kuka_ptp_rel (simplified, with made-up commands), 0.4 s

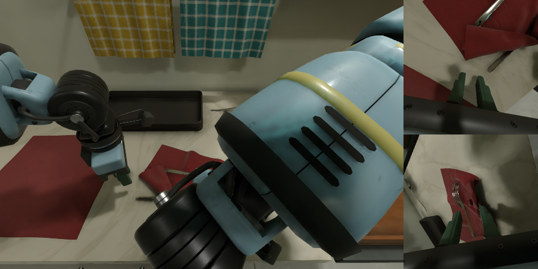R joints 152 3 -108 131 78 -87 51, 386 -19 871, 57 -14 -81, -79 19 -58, 33. L joints 150 41 -117 120 -77 73 5, 447 181 852, 0 0 -100, -92 -39 0, 21. Torso joints 304. Base. Head 0 45. Camera 226 1 1207, 71 0 -71, 0 -100 0

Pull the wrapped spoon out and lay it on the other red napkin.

R: PTP_REL {A1 -1.91, A2 11.51, A3 3.94, A4 -4.34, A5 10.30, A6 5.08, A7 -18.70}
L: PTP_REL {A1 -0.12, A2 2.99, A3 1.40, A4 3.62, A5 -0.92, A6 1.37, A7 -13.16}
L: GRIP(14.8)
